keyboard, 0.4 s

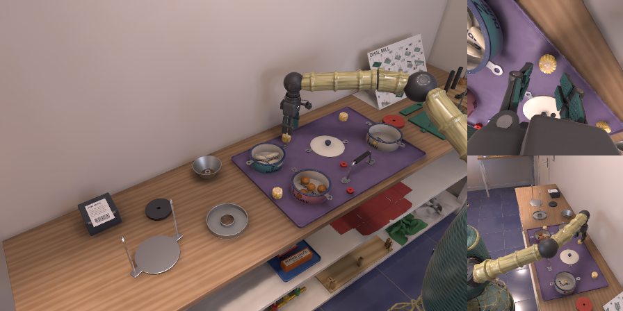R 233 999 1375, 1 100 0, 48 0 87, 55. Base. Camera 1087, -2 65 76, 100 3 0

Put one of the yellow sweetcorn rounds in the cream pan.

> d1 f16 e3
